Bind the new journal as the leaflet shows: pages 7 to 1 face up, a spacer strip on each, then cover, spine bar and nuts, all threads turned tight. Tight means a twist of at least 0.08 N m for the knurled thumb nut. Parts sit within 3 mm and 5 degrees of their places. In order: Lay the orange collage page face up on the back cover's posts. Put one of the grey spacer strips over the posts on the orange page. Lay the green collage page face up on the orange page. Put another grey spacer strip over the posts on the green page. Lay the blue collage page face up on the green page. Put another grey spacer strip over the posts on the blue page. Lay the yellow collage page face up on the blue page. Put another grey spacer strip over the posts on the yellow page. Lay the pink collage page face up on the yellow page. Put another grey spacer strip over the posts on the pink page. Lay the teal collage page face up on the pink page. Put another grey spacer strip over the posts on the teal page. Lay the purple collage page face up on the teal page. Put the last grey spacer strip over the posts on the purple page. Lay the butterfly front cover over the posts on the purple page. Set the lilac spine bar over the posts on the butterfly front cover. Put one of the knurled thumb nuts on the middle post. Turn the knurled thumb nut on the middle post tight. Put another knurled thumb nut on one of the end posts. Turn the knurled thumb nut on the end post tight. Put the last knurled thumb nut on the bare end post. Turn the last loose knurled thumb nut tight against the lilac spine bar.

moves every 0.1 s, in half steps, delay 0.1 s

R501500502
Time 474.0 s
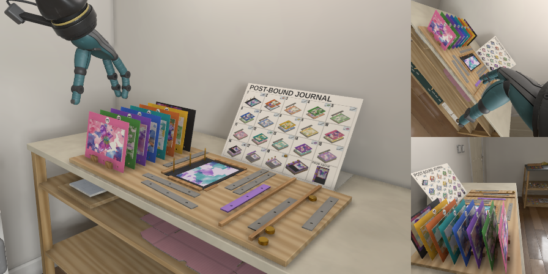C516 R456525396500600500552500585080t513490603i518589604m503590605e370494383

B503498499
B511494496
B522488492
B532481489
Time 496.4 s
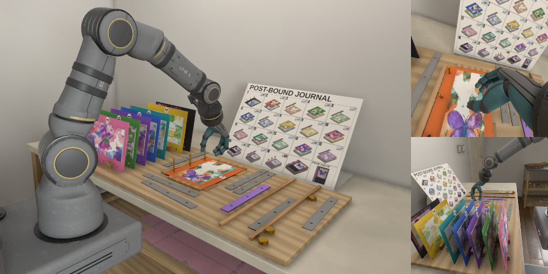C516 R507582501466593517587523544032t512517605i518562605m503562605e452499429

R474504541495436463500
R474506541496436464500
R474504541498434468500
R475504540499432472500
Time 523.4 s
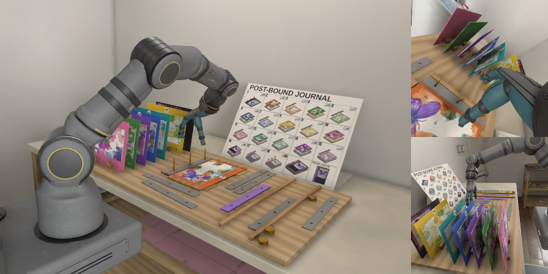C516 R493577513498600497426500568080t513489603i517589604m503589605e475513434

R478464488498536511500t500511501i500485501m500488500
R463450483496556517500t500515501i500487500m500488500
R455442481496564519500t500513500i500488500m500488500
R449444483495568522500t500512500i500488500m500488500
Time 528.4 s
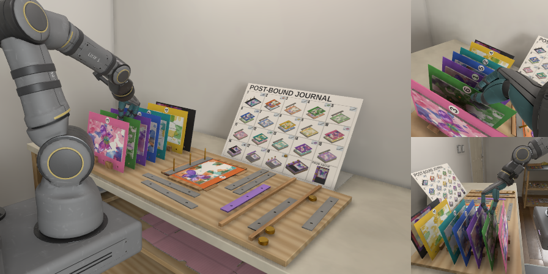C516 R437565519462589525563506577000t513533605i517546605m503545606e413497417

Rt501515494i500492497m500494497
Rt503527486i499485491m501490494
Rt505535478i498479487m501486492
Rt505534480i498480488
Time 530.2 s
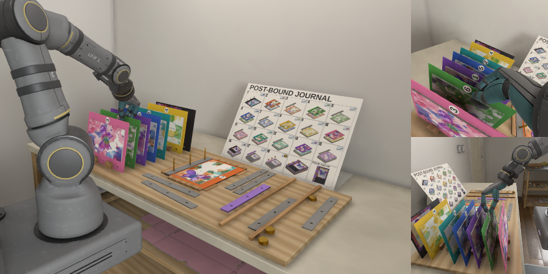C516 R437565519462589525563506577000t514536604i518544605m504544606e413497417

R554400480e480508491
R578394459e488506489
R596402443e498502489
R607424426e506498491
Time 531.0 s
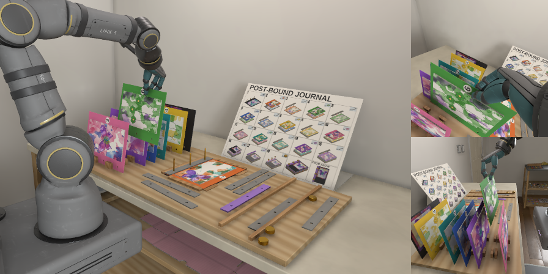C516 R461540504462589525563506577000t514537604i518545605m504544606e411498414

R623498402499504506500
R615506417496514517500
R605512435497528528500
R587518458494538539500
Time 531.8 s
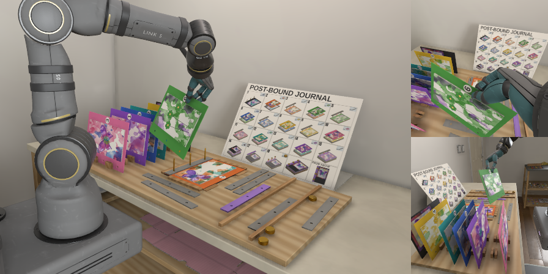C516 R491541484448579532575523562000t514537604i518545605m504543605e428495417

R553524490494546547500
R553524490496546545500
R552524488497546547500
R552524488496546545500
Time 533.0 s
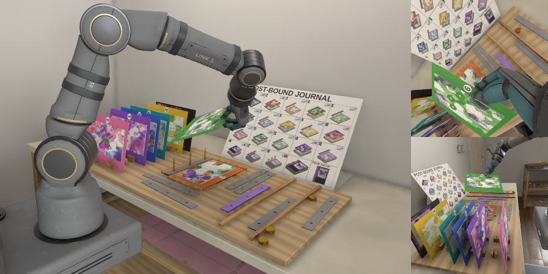C516 R516553479444535575553585500000t514537604i518545605m504543605e454498419

R536616496495542541500
R529638498496538538500
R523642499497532533500
R514606500498522523500
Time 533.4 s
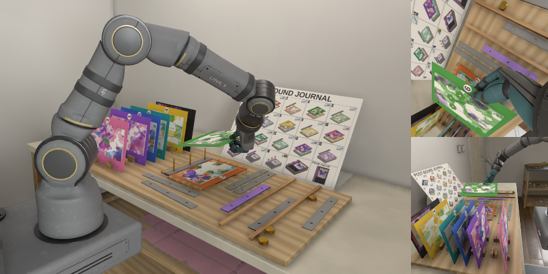C516 R523569479456524586529595488000t514537604i518545605m504543605e464502420

R507560500
hold
hold
hold
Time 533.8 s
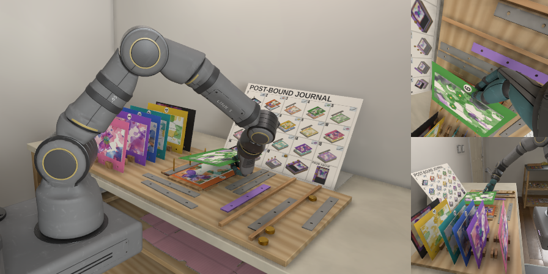C516 R525582479462521590519597485000t514537604i518545605m504543605e471507421

hold
hold
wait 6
R479500516502498496500
R459502529506496494500
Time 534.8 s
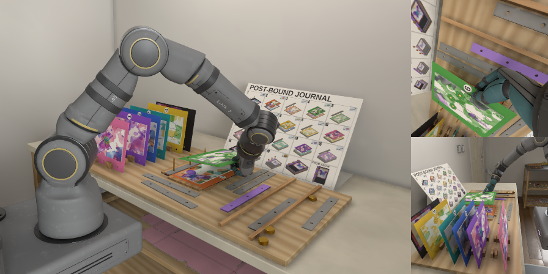C516 R525582479462521590519597485000t514537604i518545605m504543605e471507421

R448502538506496491500
R450502537506496491500
R460502530503496493500
R470504524
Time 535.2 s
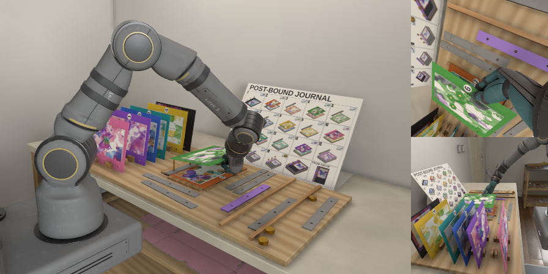C516 R517583484461520590523597488000t514537604i518545605m504543605e467504421

R483504514502498499500
R493504507
R498506501
R500510500
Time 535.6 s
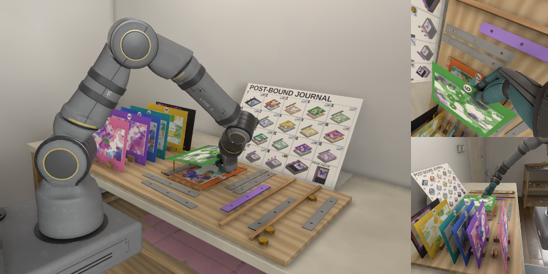C516 R514583487460520590524596489000t514537604i518545605m504543605e465503422

R498512501
R498510504
R499508503
R500506500
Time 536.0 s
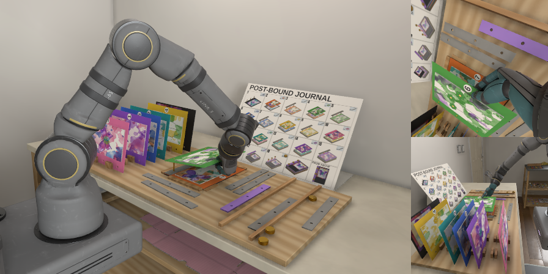C516 R514585487460520590524596490000t514537604i518545605m504543605e466504422

hold
hold
hold
R501508502498500497500
R499514503496500493500
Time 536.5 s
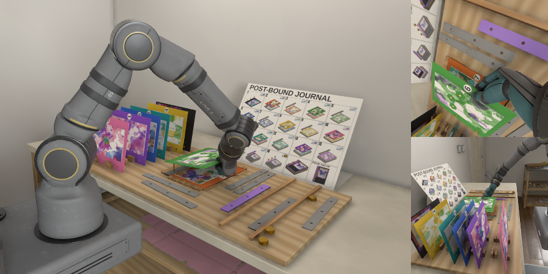C516 R514586487460520590524596490000t514537604i518545605m504543605e466504422

R499520503493500493500
R498520501493500493500
R498518501493500493500e502500496
R498514501e502500496
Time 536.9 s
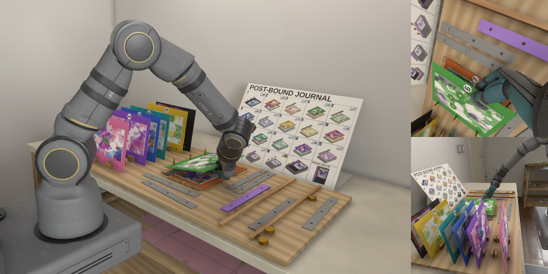C516 R514589487461524589528595486000t514537604i518545605m504543605e466504422

hold
R500504500499500498500
hold
hold
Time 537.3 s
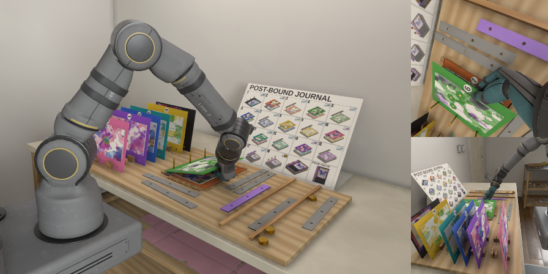C516 R513591487462527588530594485000t514537604i518545605m504543605e467504422

hold
Rt503517492i499489495m500493496
Rt499500500i500499500m500499500
Rt500499500i500501500m500501500
Rt500499500i500502500m500502500
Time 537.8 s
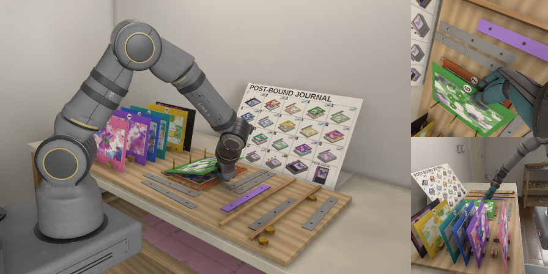C516 R513591487462527588530594485000t514534605i518546605m504544606e467504422

Rt500499499i500502499m500502499
Rt500498500i500502500m500503500
Rt500494500i500506500m500506500
Rt499494500
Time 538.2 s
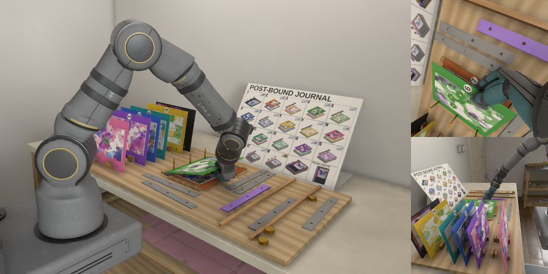C516 R513591487462527588530594485003t514533604i518549605m504547606e467504422

hold
hold
R505500497
R512500490
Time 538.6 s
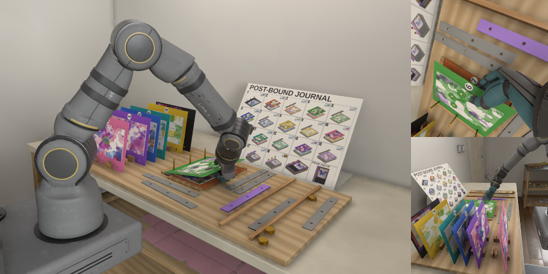C516 R513591487462527588530594485012t513527604i518553605m504552606e467504422

R521500484
R523500480
R525490479
R523476476
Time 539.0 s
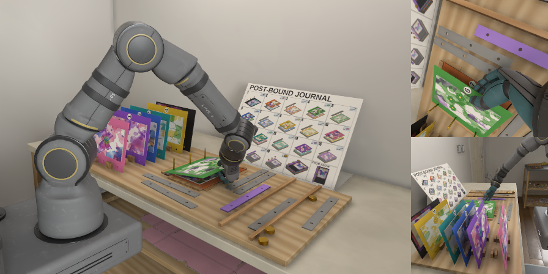C516 R516591485462527588530594485013t513527604i518554605m504552606e468505422

R520454475i500499500m499500499
R516430473i500498500
R511430476
R506452484
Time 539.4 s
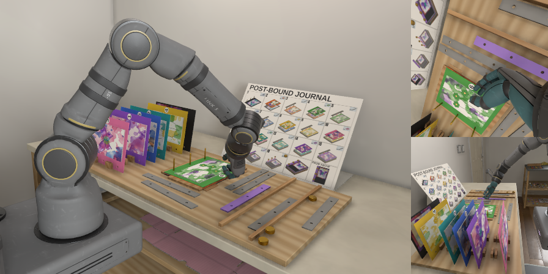C516 R519583481462527588530594485012t513527604i518552605m503552605e466503420

R503476493
hold
hold
hold
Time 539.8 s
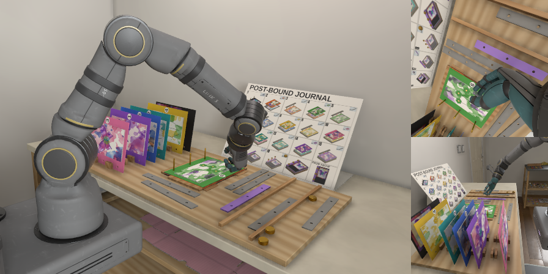C516 R520579479462527588530594485012t513527604i518552605m503552605e463502420

hold
Rt500496501i500506501m500497498
Rt499485503i498518503m501488488
Rt500472501i497529501m501485474
Rt500468498i496530497m502489465
Rt500476497i496519496m501497475
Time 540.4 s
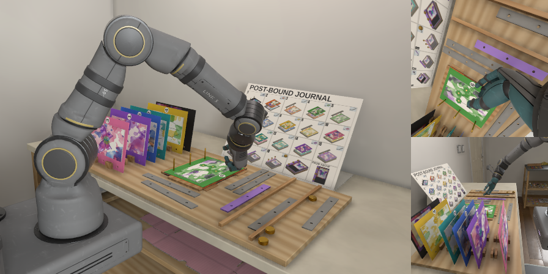C516 R520579479462527588530594485023t512518606i517564608m504543597e463502420

Rt500487497m501500487
Ri499503499m500499495
Rm500500496
hold
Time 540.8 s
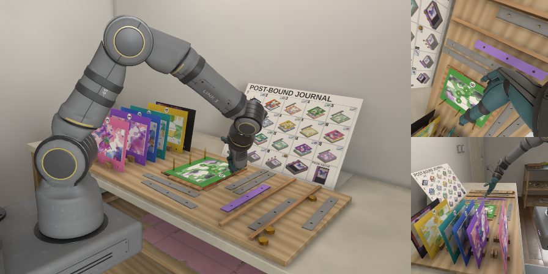C516 R520579479462527588530594485059t512490603i513588604m505536565e463502420

R500500500501498497500t500507501i500497501
R496500498500482486500t501510499i500492501
R491502497501466471500t500513493i500489495
R487502494500452460500t500513487i500488490
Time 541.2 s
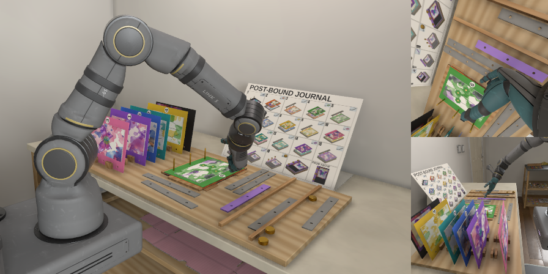C516 R520579479460527588533593486052t513496604i513585605m505537563e463502420

R485502495500446455500t500510488i500489487
R484502494500444455500t500511492i500490491
R482502495500442452500t500506498i500496498
R482500495500442452500t500505499i501495498m500500499
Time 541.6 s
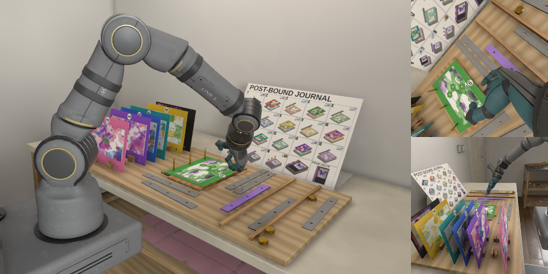C516 R516580478444540572558581500026t513513591i513567592m505537563e462501419

R481500496500442452500t500501500i500497499
R481502496501444454500t500502499i501495498
R479502497501442454500t501510497i502489496m500500498
R481502496501442454500t500501500i500499500m500500501
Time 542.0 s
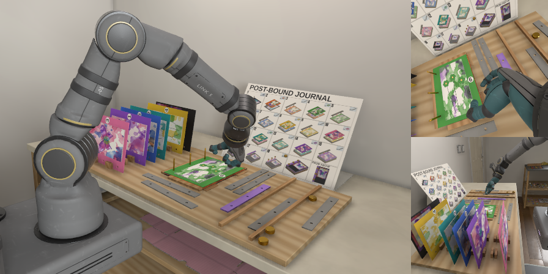C516 R513580476436556553574563522021t513516590i514562591m505537562e460500419

R481500496499442453500t500504499i500495499m500500499
R478500495501442454500t500496501i499505502m500500501
R478502495501442454500
R478502495502442456500
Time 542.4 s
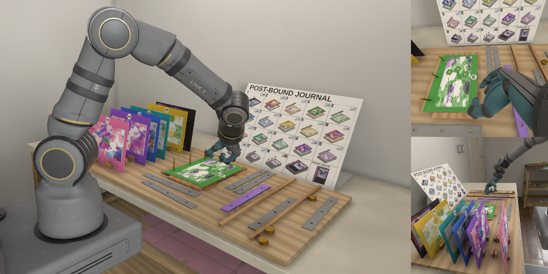C516 R510581475438571535577546544015t513520590i514558590m505537561e456499419

R477502493504442457500
R477502493505440459500
R475504495506438461500
R477504493507436462500
